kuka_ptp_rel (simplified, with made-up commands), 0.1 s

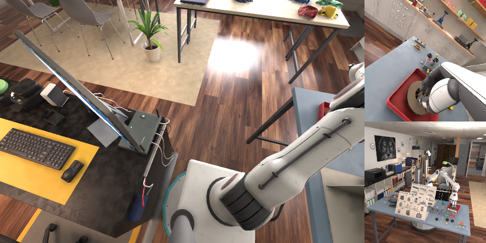R joints 36 43 71 -58 62 64, 599 -528 45, -1 0 -100, -10 -99 0, 10, tips 21 51 176, 33 82 177, 9 83 177, -14 61 79, -32 59 72. Torso joints 460. Base. Head 15 60. Camera 6 172 670, 48 13 -87, 26 -97 0

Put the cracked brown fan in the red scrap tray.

PTP_REL {A1 0.03, A2 0.33, A3 0.04, A4 -0.08, A5 -0.36, A6 0.40}
GRIP(0.0)
